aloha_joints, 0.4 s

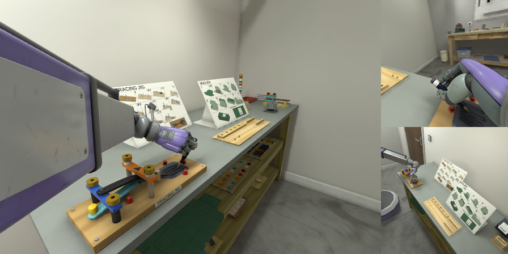R joints 56 74 252 -64 -82 159, 305 -723 89, -17 -72 -67, -98 10 14, 11, tips 14 31 123, 22 59 122, 6 56 122, -8 28 64, -17 31 56. Torso joints 704. Base. Camera 42 -193 358, 42 -85 -32, -90 -44 -1
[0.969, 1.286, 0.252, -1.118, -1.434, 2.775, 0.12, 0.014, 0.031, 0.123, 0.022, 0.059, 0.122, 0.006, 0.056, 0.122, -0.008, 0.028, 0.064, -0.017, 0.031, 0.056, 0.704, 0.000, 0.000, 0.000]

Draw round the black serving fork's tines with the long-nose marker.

[0.973, 1.273, 0.257, -1.198, -1.419, 2.854, 0.00, 0.015, 0.047, 0.117, 0.022, 0.055, 0.122, 0.006, 0.048, 0.119, -0.008, 0.029, 0.064, -0.016, 0.031, 0.057, 0.704, 0.000, 0.000, 0.000]
